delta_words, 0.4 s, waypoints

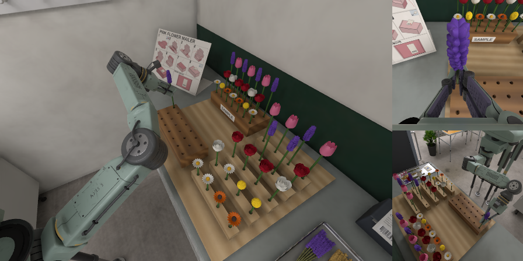R -128 468 681, 62 71 34, 48 0 -88, 5. Base. Camera 645, -2 74 68, 100 2 0

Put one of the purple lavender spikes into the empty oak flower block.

R right 0 tipaway 0 open 19 B500500500
